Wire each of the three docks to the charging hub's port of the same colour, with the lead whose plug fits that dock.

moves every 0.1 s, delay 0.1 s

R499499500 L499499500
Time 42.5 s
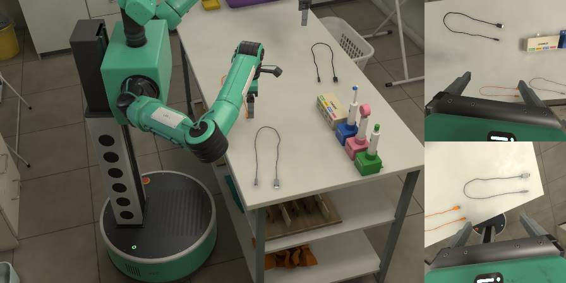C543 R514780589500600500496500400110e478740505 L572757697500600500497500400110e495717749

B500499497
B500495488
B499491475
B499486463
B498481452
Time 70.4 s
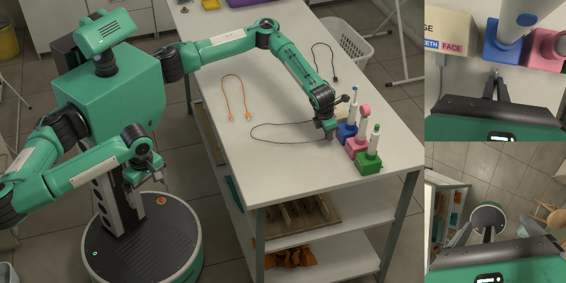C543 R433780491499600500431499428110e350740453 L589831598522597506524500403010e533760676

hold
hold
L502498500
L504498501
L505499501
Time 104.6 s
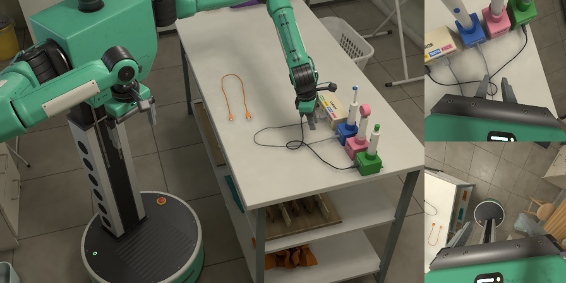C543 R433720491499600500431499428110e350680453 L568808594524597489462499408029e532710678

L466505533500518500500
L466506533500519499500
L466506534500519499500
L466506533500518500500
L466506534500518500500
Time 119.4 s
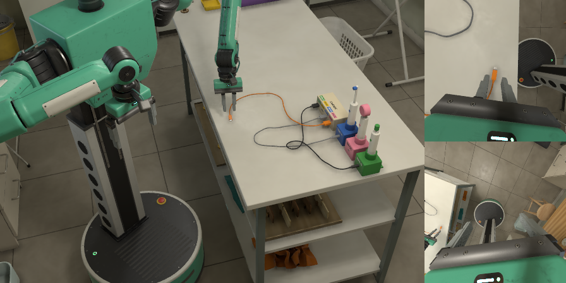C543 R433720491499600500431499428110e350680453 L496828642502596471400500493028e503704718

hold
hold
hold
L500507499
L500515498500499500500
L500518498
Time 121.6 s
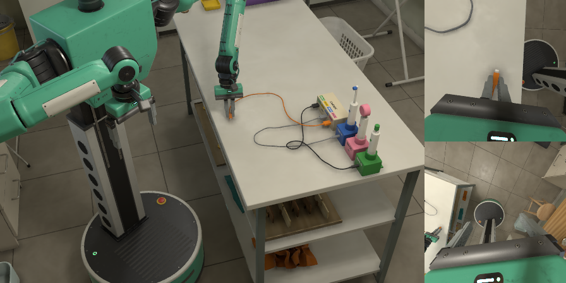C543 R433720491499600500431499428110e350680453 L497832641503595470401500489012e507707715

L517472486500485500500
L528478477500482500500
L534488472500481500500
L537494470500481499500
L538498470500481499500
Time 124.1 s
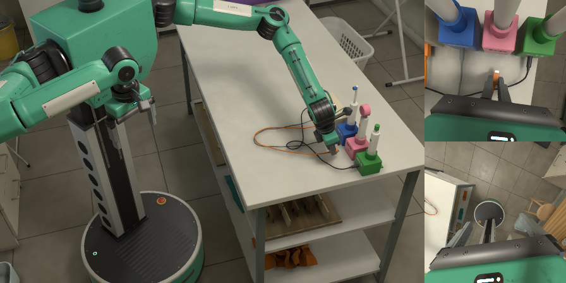C543 R433720491499600500431499428110e350680453 L591829577529595507522501403012e536734647

L515504505
L509500504500499500500e500500491
L504499502
hold
L500498501
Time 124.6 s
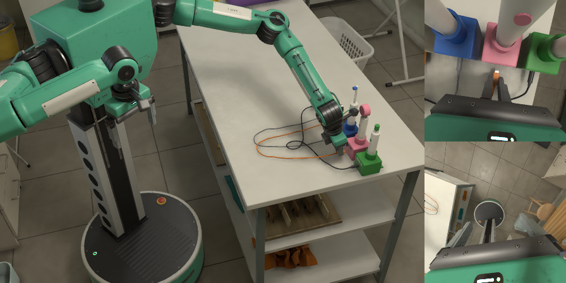C543 R433720491499600500431499428110e350680453 L596830578529596508525500403012e536734644

L500498501
hold
hold
hold
L501499501
L503499502
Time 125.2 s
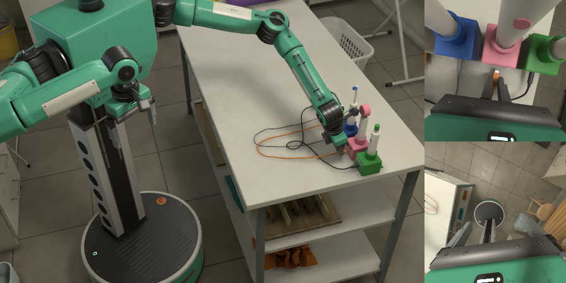C543 R433720491499600500431499428110e350680453 L596830578529595508525500403012e536734644

L503498502500500499500
L503498502
L502498502
L502499501
L503498501
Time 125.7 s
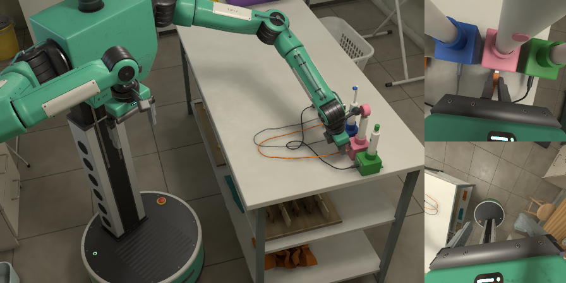C543 R433720491499600500431499428110e350680453 L598830579529595508525500403012e536734644

L504498502
L505498502
L506499502
L506499502
hold
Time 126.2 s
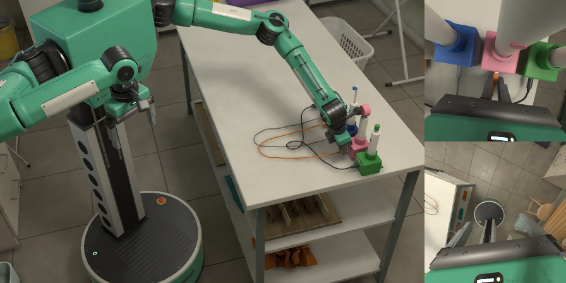C543 R433720491500600500431500428110e350680453 L599830579528596508525500403012e536735643

hold
hold
hold
L505499502
L507499502
L508499503
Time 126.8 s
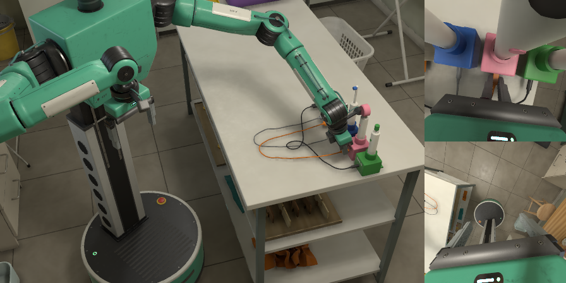C543 R433720491499600500431500428110e350680453 L600830579528596508525500403012e536735642

L510499503
L511499503
hold
L507499502
L503499501
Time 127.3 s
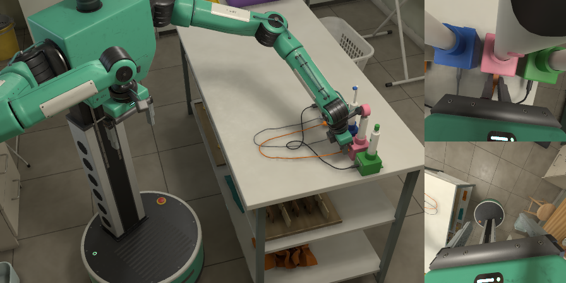C543 R432720491500600500431500428110e350680453 L600830579527596508525501403012e536735642

L500499501
L498499500
hold
hold
hold
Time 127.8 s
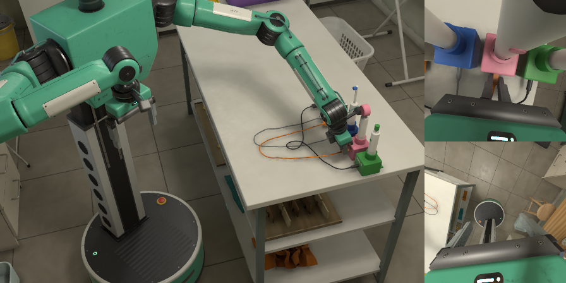C543 R433720492499600500431499428110e350680453 L600830579529595508525500403012e536735643

hold
hold
hold
L498498500500500500516
hold
hold
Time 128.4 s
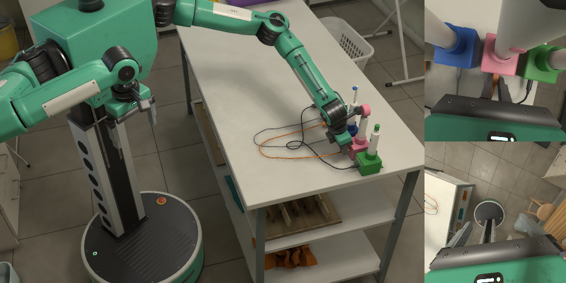C543 R433720491499600500431499428110e350680453 L600830579529595508525500403028e536735643

L499499501
L498495501
L496488500
L492478499
L487470498
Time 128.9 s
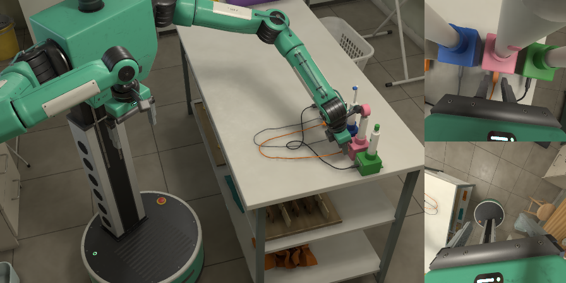C543 R433720491499600500431499428110e350680453 L598826579530595508525500403028e536733646

L482465497e504481511
L477463495
L473462494
L470464494
L471467494
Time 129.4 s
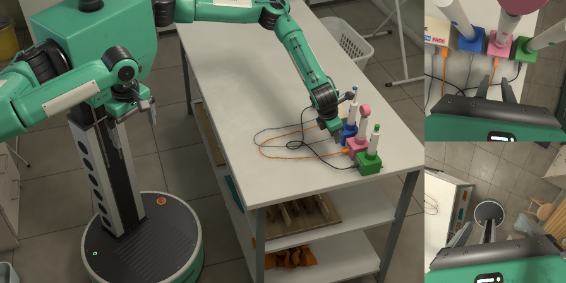C543 R433720491499600500431499428110e350680453 L587807576530595508525500403028e538723654

L475473495
L482480496
L487486498
L492491499e501495498
Le501496497
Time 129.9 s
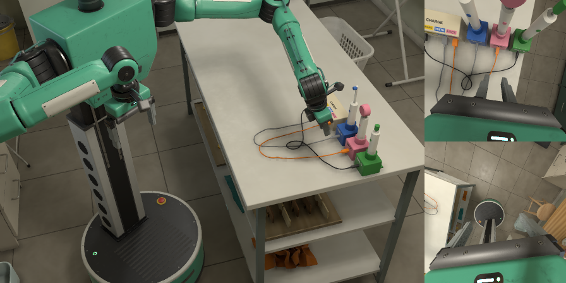C543 R433720491499600500431499428110e350680453 L578798574530595508525500403028e538719656

hold
hold
hold
hold
hold
